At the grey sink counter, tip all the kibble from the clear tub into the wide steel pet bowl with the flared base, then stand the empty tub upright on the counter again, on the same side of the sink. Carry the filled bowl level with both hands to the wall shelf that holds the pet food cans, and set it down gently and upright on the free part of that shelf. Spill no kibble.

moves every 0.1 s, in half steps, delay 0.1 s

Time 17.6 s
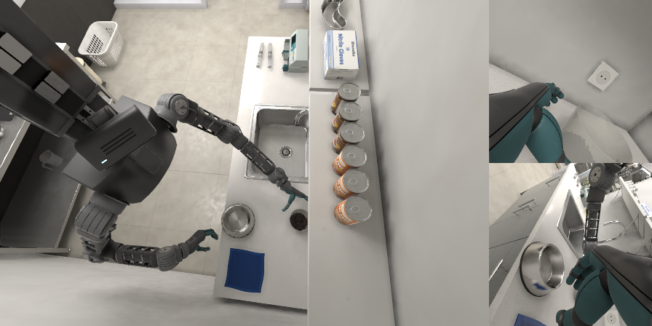C568 R443774259555581480540495592042t515518624i521575625m504575625r488576622e322753254 L553802296503533406400500496096t515532611i521376612m504376613r487375610e463753393

L501504462t500497502i500502501r500503502
L499504476t500496501i500506502m500503500
L502502486t500502498i500501501m500502501
Lt500501500
Lt500496502i500502501m500501501
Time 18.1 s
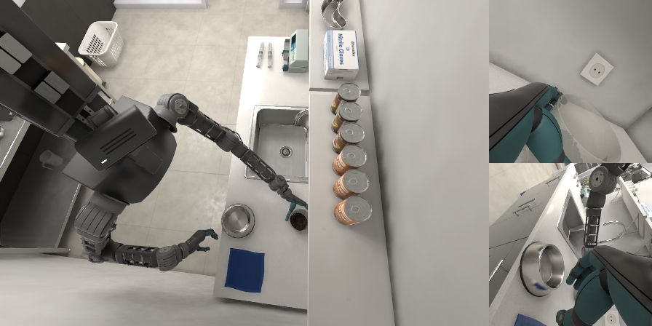C568 R443774259555581480540495592042t515518624i521575625m504575625r488576622e322753254 L554803287503534406400500496096t515522617i521386618m504383618r487382615e463753383

Lt500484506i500510504m500505502
Lt500499500i501500500m500499500
Lt500503499i500501501m500503503r500505503
Lt500508497i500499501m500503503
Lr500505503
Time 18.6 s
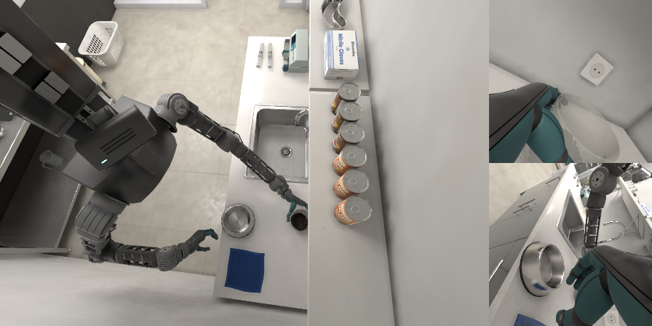C568 R443774259555581480540495592042t515518624i521575625m504575625r488576622e322753254 L554803287504534406400500496096t515517619i521388620m504385620r487383615e463753382

Li500504502m500505503r500505503
Li500506503m500505503r500505503
Lm500505502r500505503
Li500499499m500506501r500505501
Lm500505500r500506500
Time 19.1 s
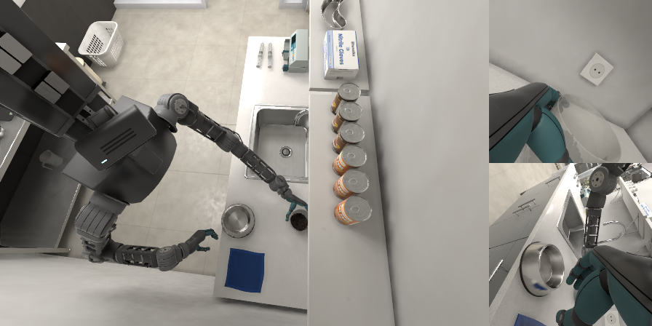C568 R443774259556581480540495592042t515518624i521575625m504575625r488576622e322753254 L554803287504534406400500496096t515522617i521393623m504393625r488392621e463753383

Lm500506500r500505500
Li500497499m500505500r500505500
Li500497499m500506500r500506500
Lm500506500
Lm500506500r500506500
